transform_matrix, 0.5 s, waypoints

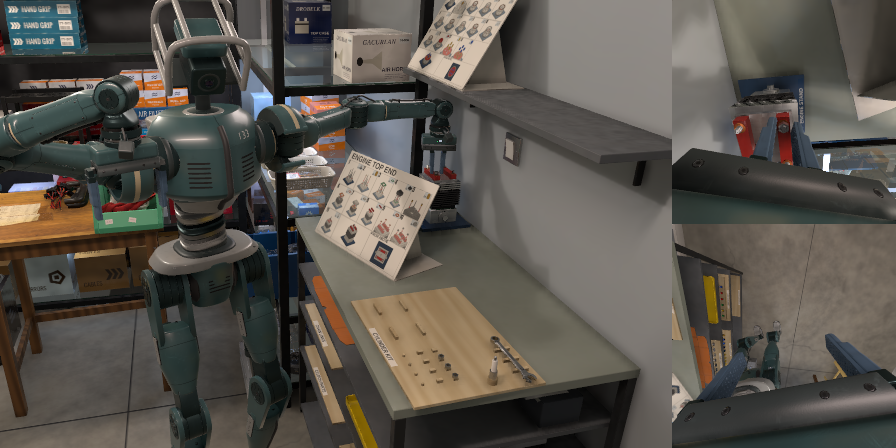R 360 -298 418, 0 0 -100, 0 -100 0, 110. L 51 811 204, 1 -1 -100, -61 -79 0, 21. Base. Camera 1442 -601 842, -75 54 -40, 58 82 1
right matrix: 1.000 0.000 -0.001 0.360 0.000 -1.000 0.000 -0.298 -0.001 0.000 -1.000 0.418; gripper: 0.110
left matrix: 0.789 -0.614 0.012 0.051 -0.614 -0.789 -0.008 0.811 0.014 -0.001 -1.000 0.204; gripper: 0.021
base: 0.000 0.000 0.000

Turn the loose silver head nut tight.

left matrix: 0.868 0.496 0.013 0.050 0.496 -0.868 -0.005 0.812 0.008 0.011 -1.000 0.204
